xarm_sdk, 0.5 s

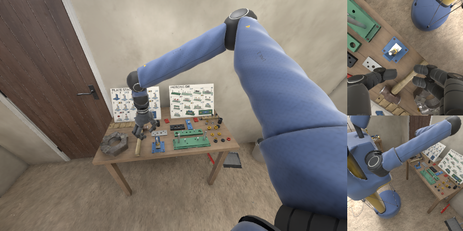R 673 16 952, -1 2 -100, -54 84 2, 34, tips 0 -29 158, 15 28 160, -15 27 160. Base. Head -14 38. Camera 140 -26 1503, 76 -19 -62, -24 -97 0
arm.set_servo_cartesian([673.1, 16.3, 951.6, 179.0, 0.2, -147.6])
arm.set_gripper_position(190)
arm.move_thumb(0.0, -29.0, 158.4)
arm.move_index(15.2, 27.7, 159.8)
arm.move_middle(-15.2, 27.4, 159.8)
base.move(0.0, 0.0, 0.0)
head.move(-13.9, 38.0)

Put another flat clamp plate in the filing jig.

arm.set_servo_cartesian([680.7, 135.6, 947.9, 178.8, 0.3, -96.1])
arm.set_gripper_position(191)
arm.move_thumb(0.0, -29.7, 158.5)
arm.move_index(15.2, 27.6, 159.9)
arm.move_middle(-15.2, 27.3, 159.4)
base.move(0.0, 0.0, -0.1)
